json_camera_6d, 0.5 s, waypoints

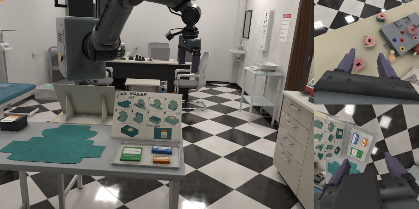R 130 -165 1154, -1 87 49, 44 45 -78, 94. L -445 -35 2153, 44 55 70, 74 21 -64, 58. Base. Camera 681, 4 -96 -28
{"right": {"position": [0.130, -0.165, 1.154], "rotation": [0.900, -0.208, 0.383, 0.436, 0.448, -0.781], "gripper": 0.094}, "left": {"position": [-0.445, -0.035, 2.153], "rotation": [0.504, -0.804, 0.315, 0.741, 0.214, -0.637], "gripper": 0.058}, "base": [0.000, 0.000, 0.000]}

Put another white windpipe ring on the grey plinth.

{"right": {"position": [0.130, -0.165, 1.154], "rotation": [0.900, -0.208, 0.383, 0.436, 0.447, -0.781], "gripper": 0.094}, "left": {"position": [-0.466, -0.016, 2.163], "rotation": [0.513, -0.803, 0.304, 0.727, 0.218, -0.651], "gripper": 0.058}, "base": [0.000, 0.000, 0.000]}
